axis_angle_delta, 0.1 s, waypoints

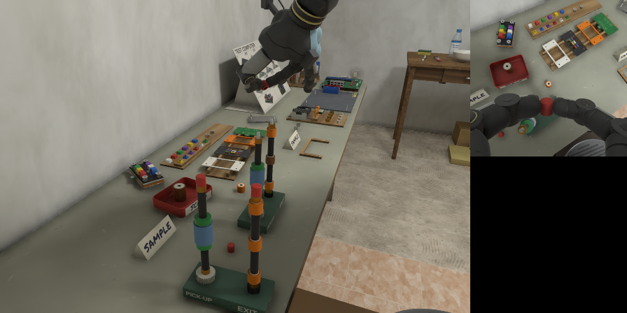R 548 198 312, 57 -24 -79, -36 -93 2, 11, tips 0 -21 158, 30 109 169, 0 14 159, -30 109 169. Camera 180 830 499, 51 -74 -43, -82 -57 0

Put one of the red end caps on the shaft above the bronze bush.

position: -0.3 1.1 -0.3; rotation: -0.35 -0.93 0.14 6.3; gripper: 0.0; thumb: 0.0 0.3 -0.1; index: 0.0 -0.3 0.2; middle: 0.0 -0.4 -0.2; ring: 0.0 -0.3 0.2
